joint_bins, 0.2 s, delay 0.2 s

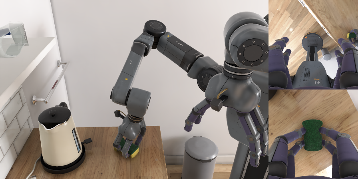R joints 11 112 -15 126 -88 80 23, 425 -399 933, 4 -24 -97, -99 -16 0, 35, tips 22 -29 175, 22 25 174, -22 26 175, -22 -28 175. L joints 139 29 -106 92 -47 98 -29, 453 -8 1239, 0 0 -100, 0 -100 0, 151, tips 22 88 176, 22 -88 176, -22 -88 176, -22 88 176. Torso joints 572. Camera 935 163 1647, -61 -62 -50, -70 71 -2

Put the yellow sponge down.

136 132 126 128 134 130 124 30 128 128 128 128 130 128 128 130 129 128 126 129 128 128 128 128 128 128 128 255 128 128 128 128 128 128 128 128 128 128 128 128 128
